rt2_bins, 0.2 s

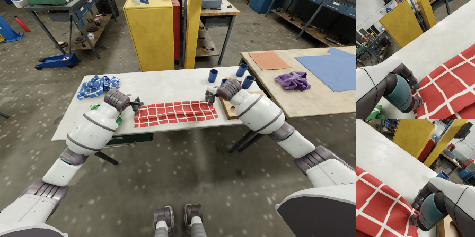R 706 -270 822, 3 -1 -100, 100 1 3, 16, tips 21 37 153, 30 75 155, 6 72 155. L 686 215 822, 2 1 -100, -100 -2 -2, 19, tips 22 -37 153, 30 -78 155, 6 -75 155. Base. Camera 177 -6 1445, 55 -5 -83, -9 -100 0

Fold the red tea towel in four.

0 126 128 128 128 128 128 243 128 131 128 128 125 128 128 125 128 126 128 128 128 128 128 233 128 126 128 128 130 128 128 130 127 128 128 128
